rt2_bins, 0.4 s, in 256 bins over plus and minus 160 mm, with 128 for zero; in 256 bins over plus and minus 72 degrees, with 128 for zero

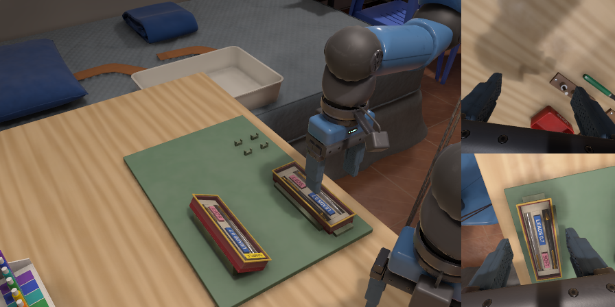R 368 -240 109, 1 -1 -100, 94 -34 1, 72. L 554 -27 121, 0 0 -100, -11 99 0, 94. Camera 896 -12 597, -59 -51 -62, -64 77 -3

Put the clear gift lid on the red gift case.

0 130 132 141 128 128 128 1 128 128 128 128 128 128 0
